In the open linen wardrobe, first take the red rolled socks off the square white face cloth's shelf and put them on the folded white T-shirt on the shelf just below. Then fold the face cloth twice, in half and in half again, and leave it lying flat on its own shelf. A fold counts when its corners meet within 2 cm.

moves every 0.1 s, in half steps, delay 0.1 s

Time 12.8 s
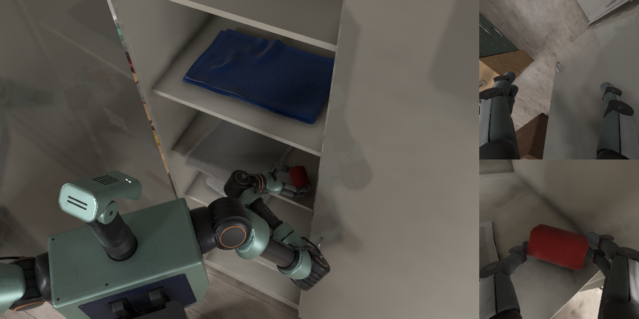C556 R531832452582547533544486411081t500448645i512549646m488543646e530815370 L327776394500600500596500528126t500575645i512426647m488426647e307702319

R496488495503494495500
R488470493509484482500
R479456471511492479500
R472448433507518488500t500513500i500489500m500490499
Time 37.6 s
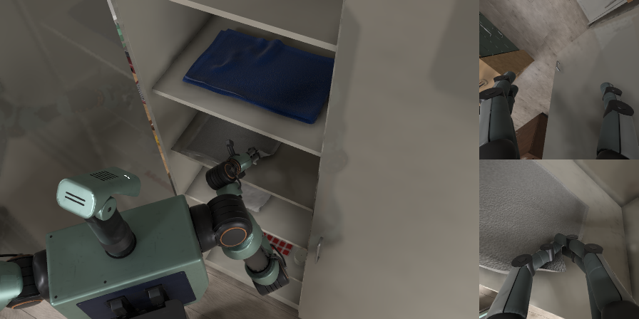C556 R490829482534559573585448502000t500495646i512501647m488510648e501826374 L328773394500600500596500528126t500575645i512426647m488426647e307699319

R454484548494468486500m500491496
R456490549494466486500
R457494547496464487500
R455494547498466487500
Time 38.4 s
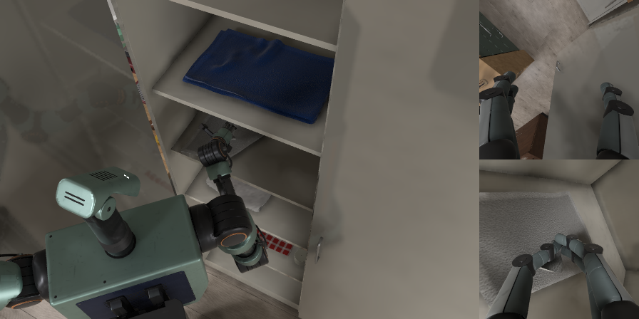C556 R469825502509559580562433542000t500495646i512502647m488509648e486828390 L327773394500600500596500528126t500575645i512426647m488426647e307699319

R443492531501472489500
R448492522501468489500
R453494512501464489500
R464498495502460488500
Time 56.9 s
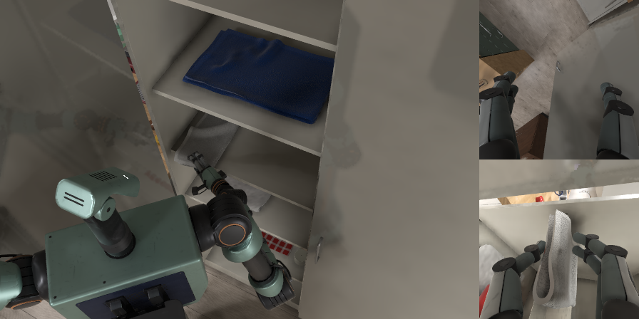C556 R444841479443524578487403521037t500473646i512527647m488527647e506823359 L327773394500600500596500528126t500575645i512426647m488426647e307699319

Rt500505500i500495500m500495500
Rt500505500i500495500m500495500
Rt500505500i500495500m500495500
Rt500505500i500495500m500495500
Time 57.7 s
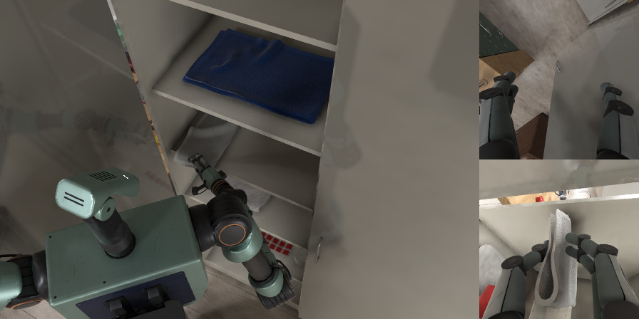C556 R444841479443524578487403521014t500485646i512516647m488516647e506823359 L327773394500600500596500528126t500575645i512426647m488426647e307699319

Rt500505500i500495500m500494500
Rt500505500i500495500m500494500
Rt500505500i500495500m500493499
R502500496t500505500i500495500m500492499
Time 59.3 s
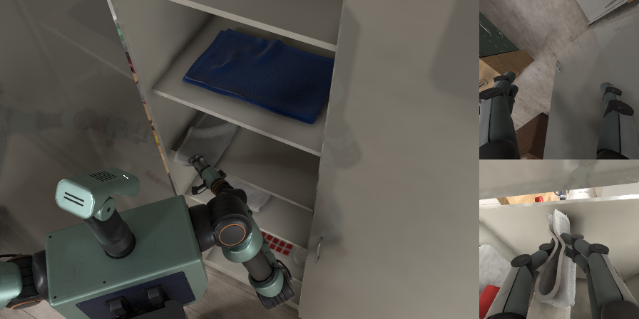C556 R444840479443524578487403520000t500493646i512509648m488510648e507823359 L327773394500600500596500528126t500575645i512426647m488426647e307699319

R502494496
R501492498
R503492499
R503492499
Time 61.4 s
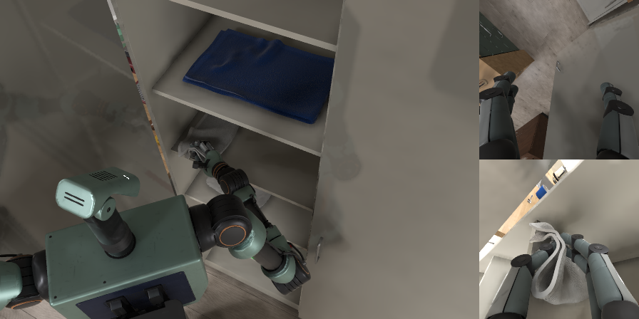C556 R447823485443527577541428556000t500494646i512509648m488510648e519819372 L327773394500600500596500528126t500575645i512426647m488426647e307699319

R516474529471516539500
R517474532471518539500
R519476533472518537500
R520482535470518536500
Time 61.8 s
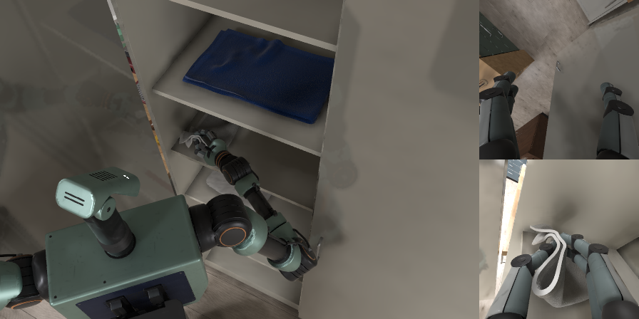C556 R451818493445529578565457562000t500494646i512509648m488510648e524816380 L327773394500600500596500528126t500575645i512426647m488426647e307699319

R521488538471518534500
R520492540471516534500
R522494543470518536500
R522498543469518533500
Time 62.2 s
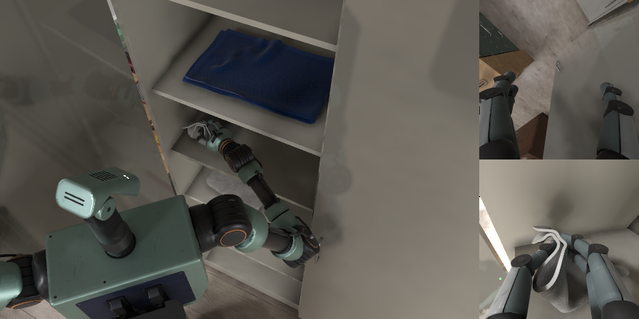C556 R455816501446532578579486560000t500494646i512509648m488510648e525814389 L327773394500600500596500528126t500575645i512426647m488426647e307699319

R524504544468518531500
R527510548468516526500
R528516551466514523500
R527520552466512518500
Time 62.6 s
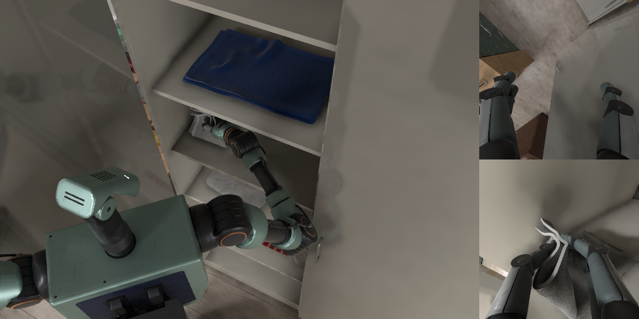C556 R461819513448541575585521547000t500494646i512508648m488510648e523813398 L327773394500600500596500528126t500575645i512426647m488426647e307699319

R528524553465508515500
R527524548465498511500
R523522542468488506500
R522520536474478507500
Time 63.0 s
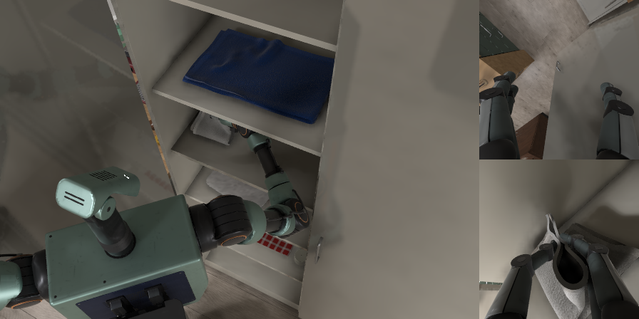C556 R466824523445553564583539540000t500494646i512508647m488509648e517809412 L327773394500600500596500528126t500575645i512426647m488426647e307699319

R520520526483472511500
R520518517493466517500
R518516509500466521500
R512508504502478514500
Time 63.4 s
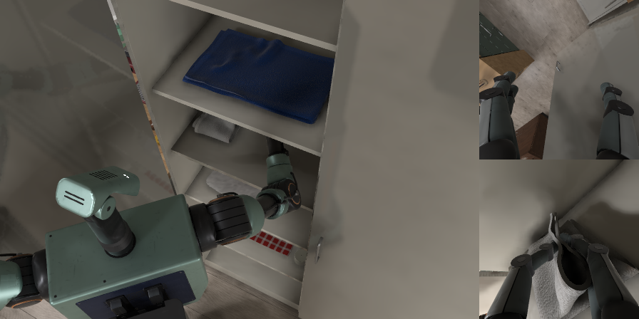C556 R469829528427552544568551553000t500494646i512508647m488509648e513803424 L327773394500600500596500528126t500575645i512426647m488426647e307699319

hold
hold
R500498496500502500500
R500498496
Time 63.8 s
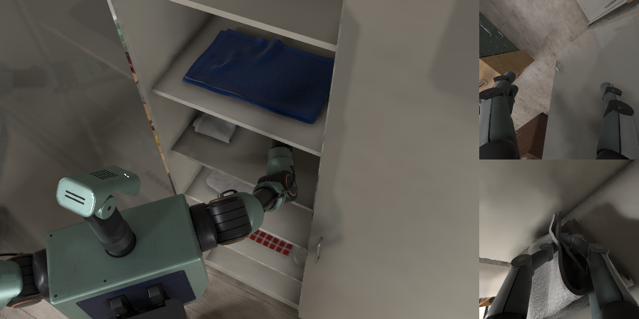C556 R470829529422549539562554557000t500493646i512508647m488509648e512802426 L327773394500600500596500528126t500575645i512426647m488426647e307699319

R501498498500500500500
R501498498
hold
hold
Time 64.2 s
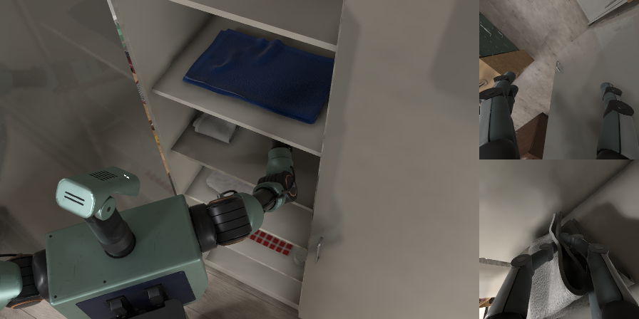C556 R470829528422549539562554557000t500493646i512508647m488509648e512802426 L327773394500600500596500528126t500575645i512426647m488426647e307699319

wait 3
R501498498t500507496i500495497m500495497
R500498500t500482500i500518500m500517500
Rt500464500i500529500m500529500
Rt500464500i500536499m500537499
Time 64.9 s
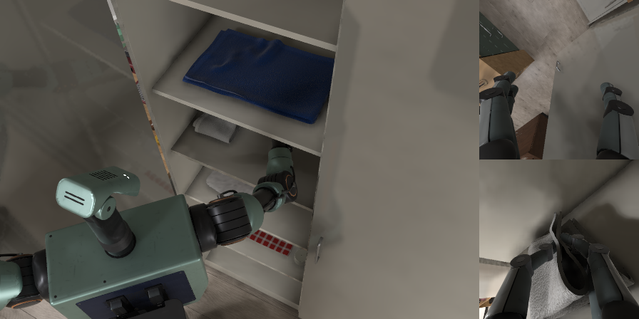C556 R470829529422549539562554557011t500487646i512515647m488515647e512802426 L327773394500600500596500528126t500575645i512426647m488426647e307699319

Rt500472499i500526499m500525499
Rt500487499m500514499
Rm500506499
Rm500505500
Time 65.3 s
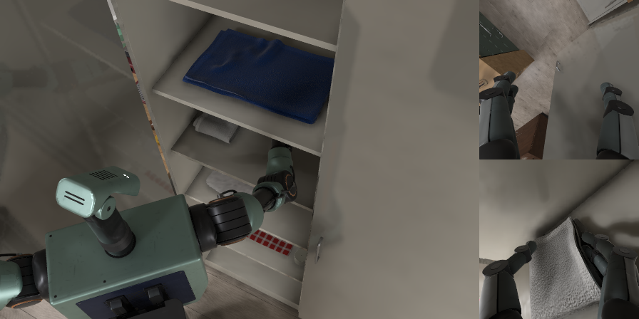C556 R470829529422549539562554557073t500454646i512545647m488543647e512802426 L327773394500600500596500528126t500575645i512426647m488426647e307699319

hold
Rm500505500
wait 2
R502500501m500505499
hold
R502498501
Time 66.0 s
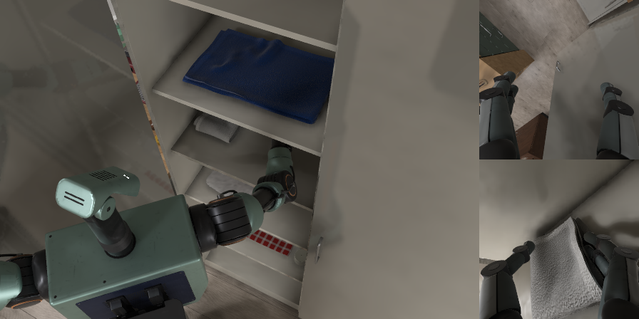C556 R470829529422549539562554557076t500453646i512546647m488545646e512802426 L327773394500600500596500528126t500575645i512426647m488426647e307699319

R501498503
R508492515501504498500
R517482532503510495500m500504500
R520476535505514494500
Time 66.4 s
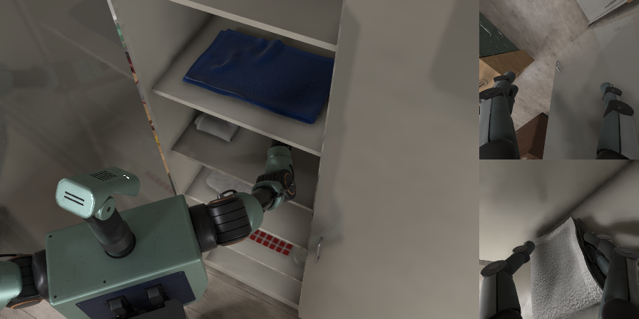C556 R472828533424550542565552555077t500453646i512546647m488548646e511800429 L327773394500600500596500528126t500575645i512426647m488426647e307699319

R517472532506518492500m500499501
R512468520511526488500m500497501
R504466505516532483500
R496464491518536482500
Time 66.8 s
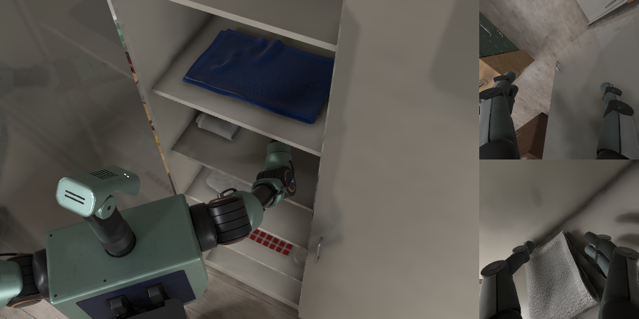C556 R475823539436552556577544547077t500453646i512546647m488548647e513802425 L327773395500600500596500528126t500575645i512426647m488426647e307699319

R489462483519540481500m500499500
R475468462517538480500
R460476443517534477500
R450484427516530474500
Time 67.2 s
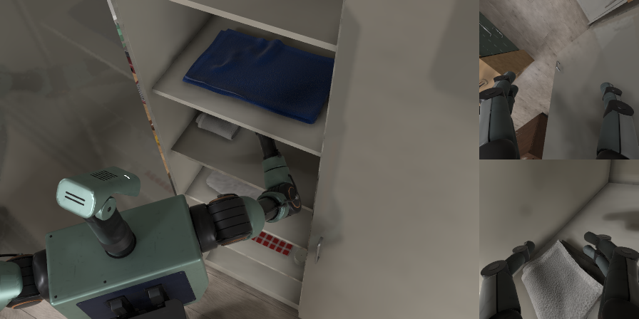C556 R471816533462551577592526528076t500453646i512546647m488547647e512812413 L328773394500600500596500528126t500575645i512426647m488426647e307699319

R446486418514530473500
R450486419512528477500
R454488424511526479500
R467492442508520481500
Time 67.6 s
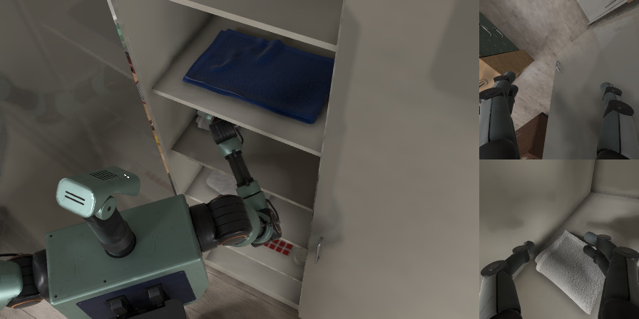C556 R461813517489547588599506509076t500453646i512546647m488546647e489825398 L327773394500600500596500528126t500575645i512426647m488426647e307699319

R486496470
hold
R506500501500502500500
R506500501
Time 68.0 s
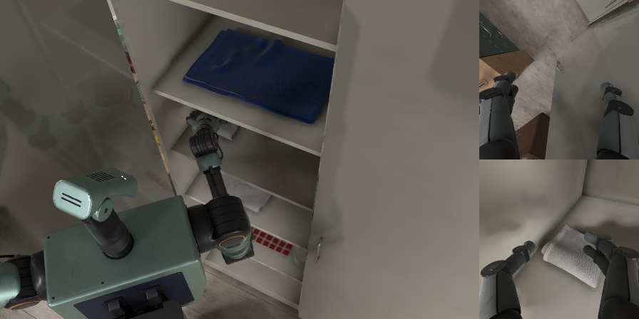C556 R457813511498545589600500502076t500453646i512546647m488546647e480827394 L327773394500600500596500528126t500575645i512426647m488426647e307699319

hold
R508502502t500507500i500492500m500493500
R527508509498504495500t500511500i500488500m500488500
R545514517497508492500i500488500m500488500
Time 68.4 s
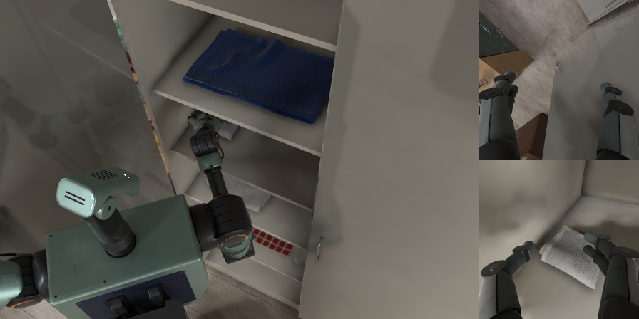C556 R459814512499546589600500501071t500456646i512543647m488544647e482827395 L327773394500600500596500528126t500575645i512426647m488426647e307699319

R552516521497510492500t500507500i500495500m500494500
R552518521497510494500t500504499i500496499m500496499
R551516520496508491500t500502500i500498500m500497500
R552516518496508491500t500503500i500498500m500497500
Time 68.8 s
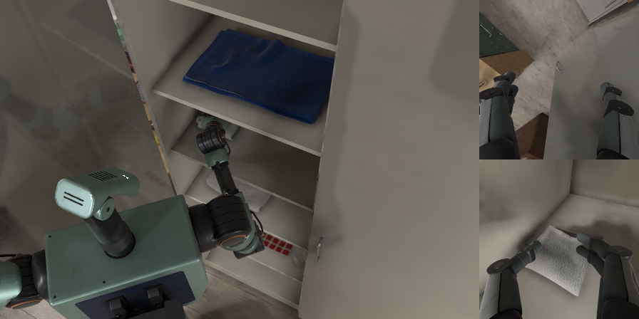C556 R470818517508548588600493494052t500465645i512534646m488534646e491825399 L327773394500600500596500528126t500575645i512426647m488426647e307699319

R550516517497510492500t500509498i500493499m500493499
R549516519497510492500t500502500i500499500m500499500
R549516519496510491500t500507498i500494499m500494499
R542512515497508494500t500498501i500501501m500501501
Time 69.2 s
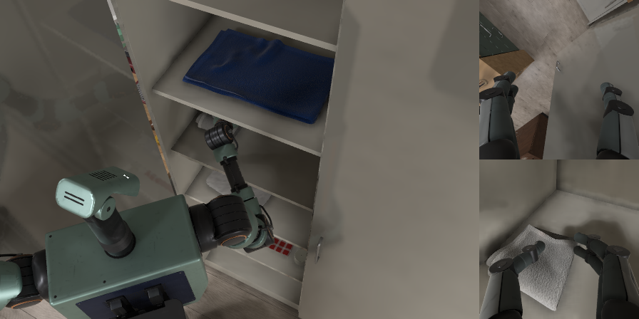C556 R481822521517549585598486488043t500470645i512530646m488530646e497822402 L327773394500600500596500528126t500575645i512426647m488426647e307699319

R521506507
hold
Rm500501500
hold
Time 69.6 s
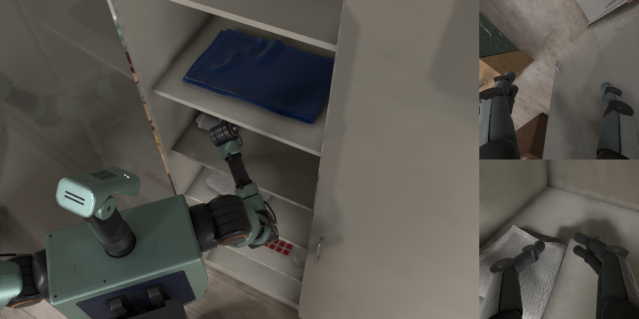C556 R485823523520550584598484486045t500469646i512531647m488530647e498822403 L327773394500600500596500528126t500575645i512426647m488426647e307699319

hold
R508516502499500497500t500503500i500496500m500496500
R513534505499498497500t500505500i500495500m500495500
R510540503499498497500t500505500i500495500m500495500
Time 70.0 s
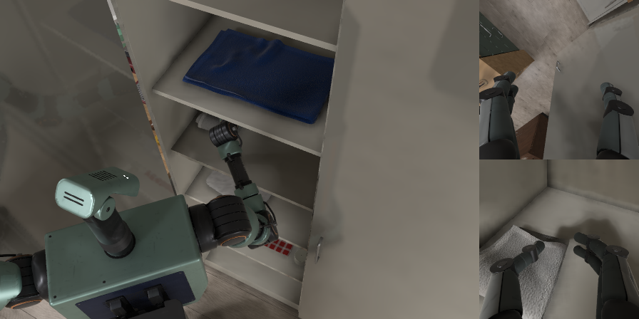C556 R486827524521550584598483486040t500471646i512528647m488528647e498822403 L327773394500600500596500528126t500575645i512426647m488426647e307699319

R504534500500498496500t500505500i500495500m500495500
R498520499500496496500t500505500i500495500m500495500
R496510498498496495500t500505500i500495500m500495500
R496502498498496495500t500505500i500495500m500495500
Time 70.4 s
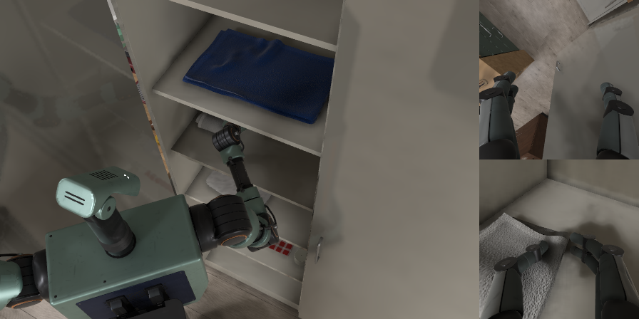C556 R486832524520550584597479489029t500477646i512523647m488522647e497823401 L327773394500600500596500528126t500575645i512426647m488426647e307699319

R498498499498496495500t500505500i500495500m500495500
R500498500497496492500t500505500i500495500m500495500
R500498500497496492500t500505500i500495500m500495500
R497498501498494490500t500505500i500495500m500495500
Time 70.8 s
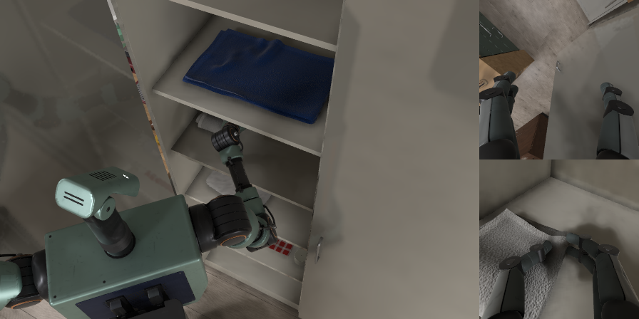C556 R485832524520550584596475492019t500482646i512518647m488518647e497823401 L327773394500600500596500528126t500575645i512426647m488426647e307699319

R497498501499494488500t500505500i500495500m500495500
R498498499498492487500t500505500i500495500m500495500
R496498498496492487500t500505500i500495500m500495500
R499498497497494489500t500505500i500495500m500494500
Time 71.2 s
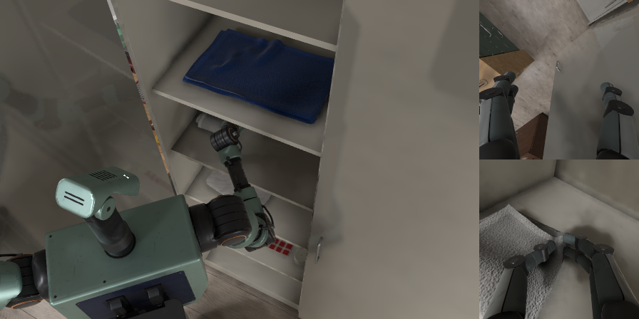C556 R484832525521550584594465498006t500488646i512511647m488512647e495823402 L327773394500600500596500528126t500575645i512426647m488426647e307699319

R501500498497496492500t500505500i500495500m500494500
Rt500505500i500494500m500494500
R501498498500498500500t500506499i500494499m500493499
Rt500507499i500494500m500492499
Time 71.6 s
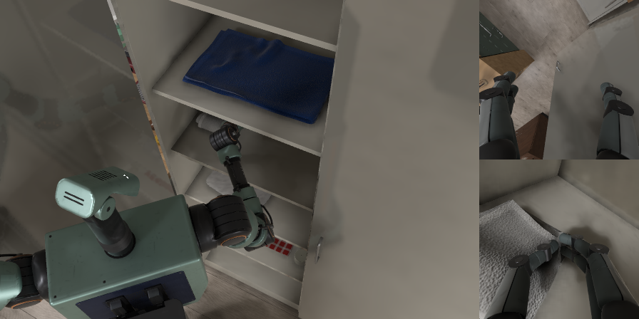C556 R484832525521550584592461500000t500491647i512507647m488509648e495823402 L327773394500600500596500528126t500575645i512426647m488426647e307699319

Rt500503499i500497500m500494499
Rt500509496i500495498m500491496
R501494498503500499500t500516492i500491495m500485493
R498478499505500498500t500521489i500488493m500482491
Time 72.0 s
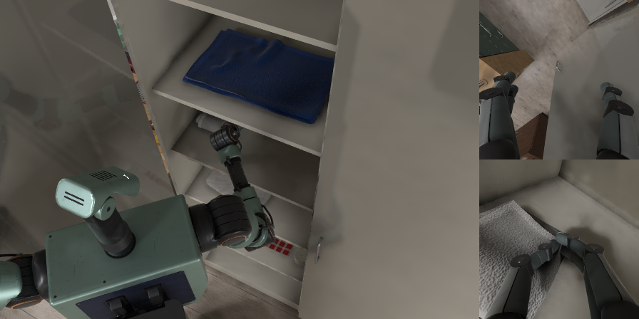C556 R484832525520550584592461501000t500492647i512502646m488508649e495823402 L327773394500600500596500528126t500575645i512426647m488426647e307699319

R496460500510500498500i500489495
R494452503513500496500t500519490
R493452505515500497500i500491496
R492454507517500498500
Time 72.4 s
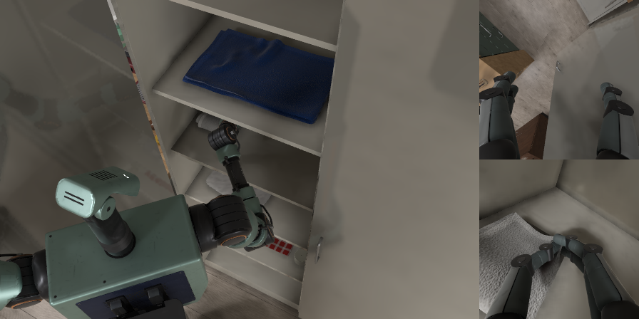C556 R483824526521543588591459498000t500493646i512499645m488508648e494823402 L327773394500600500596500528126t500575645i512426647m488426647e307699319

R494460508515500497500
R495476504511500497500
hold
hold
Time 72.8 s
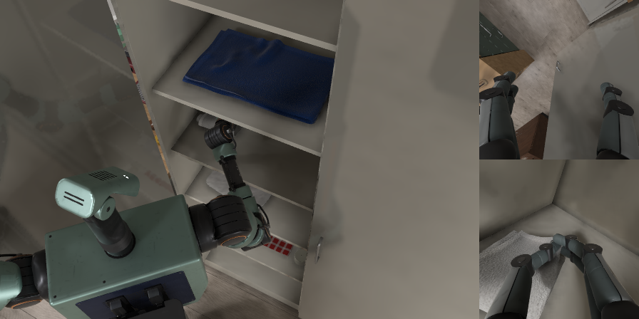C556 R481817527522534592591458494000t500493646i512499645m488508648e492823402 L327773394500600500596500528126t500575645i512426647m488426647e307699319

R504498497
hold
hold
R506514501495500502500
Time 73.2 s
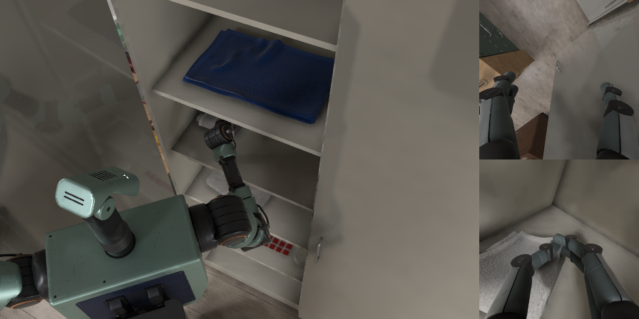C556 R481817527522534592591458494000t500493646i512499645m488508648e492823402 L327773394500600500596500528126t500575645i512426647m488426647e307699319

R511528506489500503500
R512530507487500502500
R512530507487500502500
R512528504489500503500
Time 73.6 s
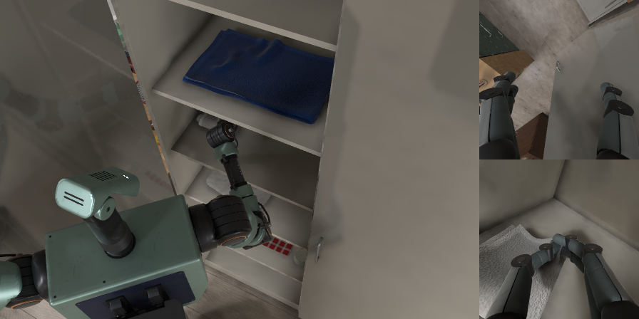C556 R483823529521541589591459497000t500493646i512499645m488508648e494822404 L327773394500600500596500528126t500575645i512426647m488426647e307699319

R511528501489500503500
R512528499489500503500
R512526499492500503500
R507514499495500502500
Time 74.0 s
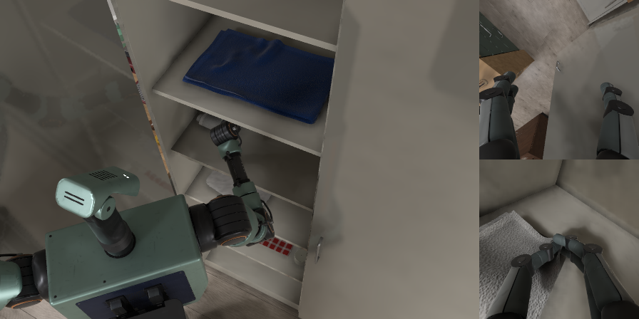C556 R485830529520548585592461500000t500493646i512499645m488508648e496821405 L327773394500600500596500528126t500575645i512426647m488426647e307699319

hold
hold
hold
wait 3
R501496498
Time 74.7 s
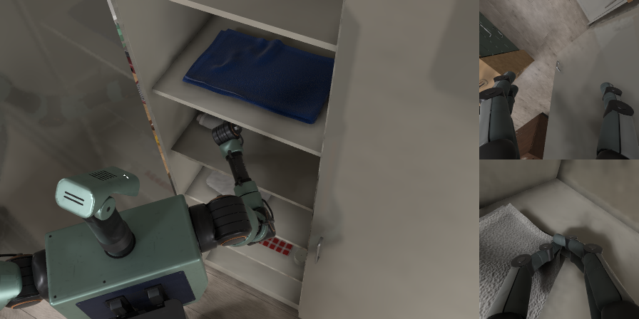C556 R486831529520550584592461501000t500493646i512499645m488508648e496821406 L327773394500600500596500528126t500575645i512426647m488426647e307699319

hold
R501498498
hold
Rt500518491i500492496m500483492
Rt500506495i500503499m500494495
R504498497t500485500i500521502m500515499
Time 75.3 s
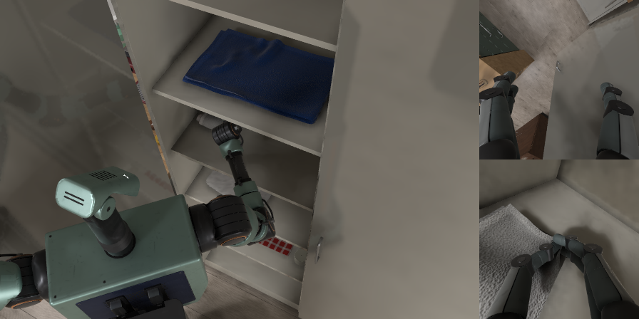C556 R486831529520550584592461501000t500493646i512500645m488508648e496821406 L327773394500600500596500528126t500575645i512426647m488426647e307699319

Rt500472500i500534502m500524499
R505496498t500472501m500525500
Rt500476499i500523500m500522499
R503496499t500488499i500513499
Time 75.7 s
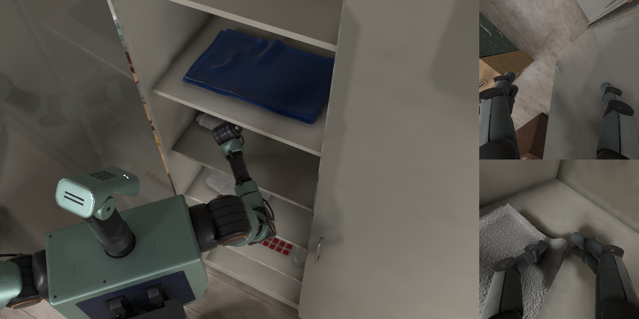C556 R486831529520550584592461501049t500466646i512532647m488532647e497821406 L327773394500600500596500528126t500575645i512426647m488426647e307699319

hold
R504494497t500497500
R502480496501504507500t500497500m500501500
R500466496504508513500t500498500
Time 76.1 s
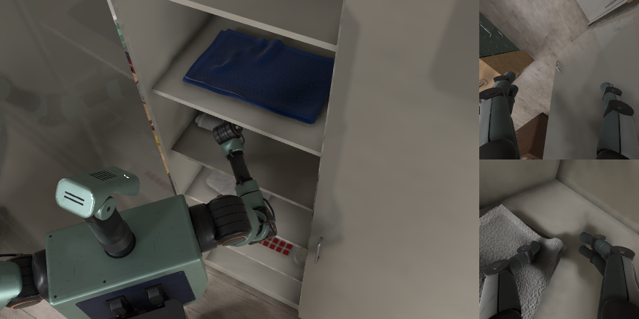C556 R487829529520550584593463500062t500460645i512539647m488539646e497821406 L327773394500600500596500528126t500575645i512426647m488426647e307699319

R495460493505510516500t500499500
R487460486505508516500t500501500
R472464476505506516500
R460468468506506519500
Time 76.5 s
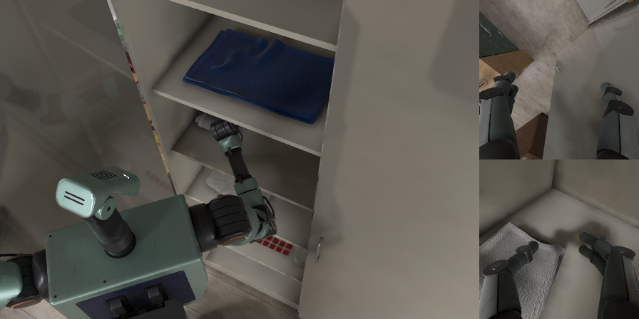C556 R483821527519549585597475493063t500459645i512539647m488539646e496821407 L327773394500600500596500528126t500575645i512426647m488426647e307699319

R452470462506504519500
R449468460507502517500
R445470458507504517500
R451474461507504517500
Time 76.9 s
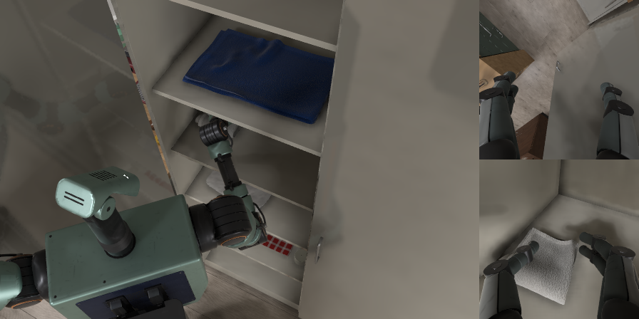C556 R472815518515548587599489489062t500460645i512539647m488539646e486824402 L327773394500600500596500528126t500575645i512426647m488426647e307699319

R470482475503502511500
hold
hold
hold
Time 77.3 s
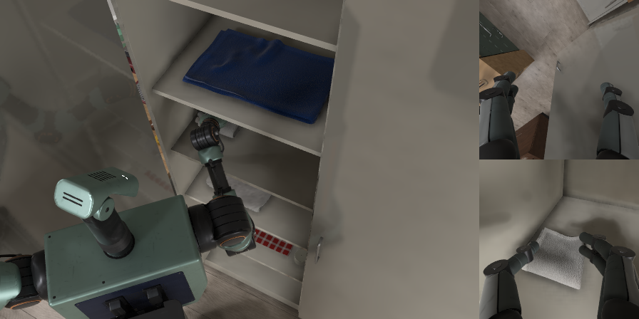C556 R468813515514547587599494488062t500460645i512539647m488539646e482825399 L327773394500600500596500528126t500575645i512426647m488426647e307699319

hold
hold
hold
hold
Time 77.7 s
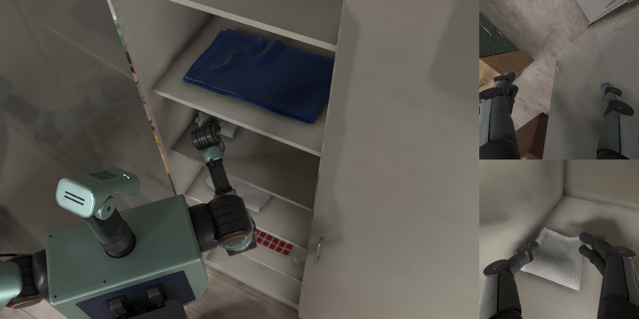C556 R468813516514547587599494488062t500460645i512539647m488539646e482825400 L327773394500600500596500528126t500575645i512426647m488426647e307699319

R483502464503484499500t500492500i500509500m500508500
R466504432506468497500t500489500i500511500m500511500
R459502420508462497500
R458502417508460497500t500495500
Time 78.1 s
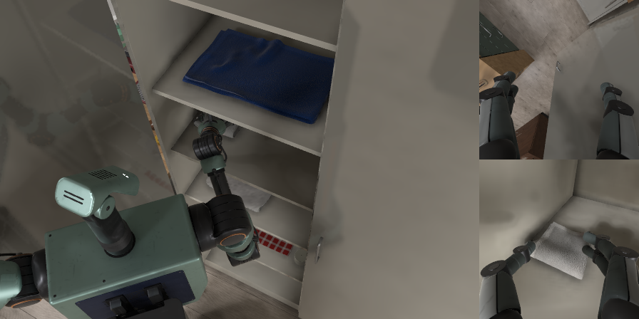C556 R461813505498544590599492506080t500451645i512548647m488548647e486828387 L327773394500600500596500528126t500575645i512426647m488426647e307699319

R458502421508462497500m500502500
R459504427509462500500
R458504429509462500500
R460504429509464500500
